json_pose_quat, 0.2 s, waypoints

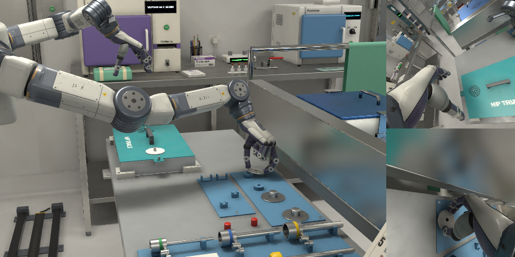R 728 -400 27, -21 -3 -98, 63 -77 -11, 40, tips 15 20 124, 23 74 125, 6 76 125, -10 40 59, -21 39 53. L 520 31 258, 0 0 -100, -100 0 0, 96, tips 15 12 123, 21 -106 124, 4 -106 125, -13 -107 122, -28 -104 102. Base. Camera -30 -1433 526, 45 85 -29, 88 -47 -1
{"right": {"position": [0.728, -0.400, 0.027], "rotation": [0.021, -0.934, -0.341, 0.105], "gripper": 0.040, "thumb": [0.015, 0.020, 0.124], "index": [0.023, 0.074, 0.125], "middle": [0.006, 0.076, 0.125], "ring": [-0.010, 0.040, 0.059], "little": [-0.021, 0.039, 0.053]}, "left": {"position": [0.520, 0.031, 0.258], "rotation": [0.001, 0.708, -0.707, 0.000], "gripper": 0.096, "thumb": [0.015, 0.012, 0.123], "index": [0.021, -0.106, 0.124], "middle": [0.004, -0.106, 0.125], "ring": [-0.013, -0.107, 0.122], "little": [-0.028, -0.104, 0.102]}, "base": [0.000, 0.000, 0.000]}

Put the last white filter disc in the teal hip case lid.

{"right": {"position": [0.728, -0.400, 0.038], "rotation": [0.021, -0.934, -0.341, 0.104], "gripper": 0.025, "thumb": [0.015, 0.025, 0.123], "index": [0.023, 0.073, 0.124], "middle": [0.006, 0.072, 0.125], "ring": [-0.010, 0.041, 0.058], "little": [-0.021, 0.040, 0.053]}, "left": {"rotation": [0.001, 0.708, -0.707, 0.001]}}
